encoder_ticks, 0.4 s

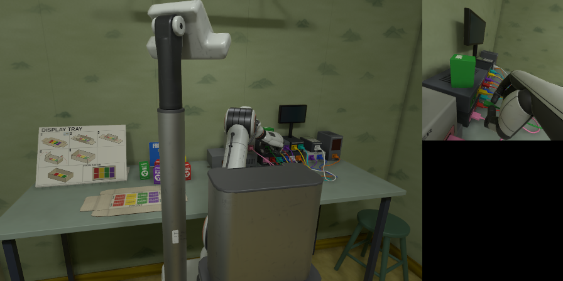R joints 27 32 77 -68 47 96, 733 -462 922, 42 -20 -88, -6 -98 20, 0, tips 26 51 154, 26 79 157, 9 64 89, -14 61 79, -31 59 72. Torso joints 344. Base. Camera -557 189 1391, 94 -22 -27, -22 -98 1
2353,2407,2929,1269,2578,3137,0,26,51,154,26,79,157,9,64,89,-14,61,79,-31,59,72,344,0,0,2048

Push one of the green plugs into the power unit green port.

2346,2439,2878,1289,2594,3095,0,27,64,147,28,69,152,9,64,89,-14,61,79,-31,60,72,344,0,0,2048
